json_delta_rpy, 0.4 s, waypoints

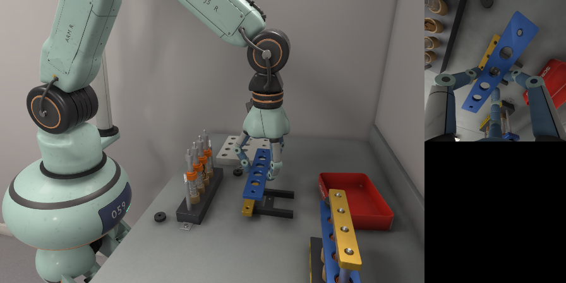R 464 1 95, -3 1 -100, 100 -2 -3, 40, tips 0 -36 146, 20 13 146, -21 13 146. Base. Camera 511 -525 406, -27 87 -41, 96 26 -7

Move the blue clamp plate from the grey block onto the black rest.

{"arm": {"position": {"x": 46.3, "y": -1.0, "z": -59.3}, "rotation": {"roll": 0.0, "pitch": -0.5, "yaw": 0.0}, "grip": 0.18, "thumb": {"thumb_x": 0.0, "thumb_y": 16.2, "thumb_z": -5.4}, "index": {"index_x": -4.6, "index_y": -9.7, "index_z": -3.2}, "middle": {"middle_x": 4.3, "middle_y": -9.4, "middle_z": -3.0}}, "base": {"forward": 0.0, "left": 0.1, "turn_left": 0.0}}
